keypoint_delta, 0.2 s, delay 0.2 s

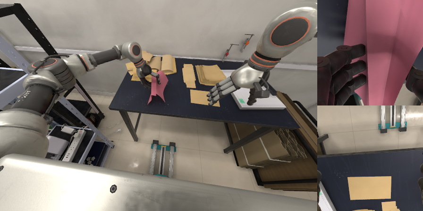R 278 308 268, 0 100 0, -99 0 13, 126, tips 0 -75 145, 23 74 147, 0 74 147, -23 74 147. L -44 464 541, 38 92 -2, 92 -38 -6, 45, tips 0 50 144, 23 -14 147, 0 -12 147, -23 -10 148. Camera 1318, 0 79 62, 100 0 0

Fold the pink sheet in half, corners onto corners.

R500500500 L497503500488503501528490499t500497500i500509500m500509500r500510499
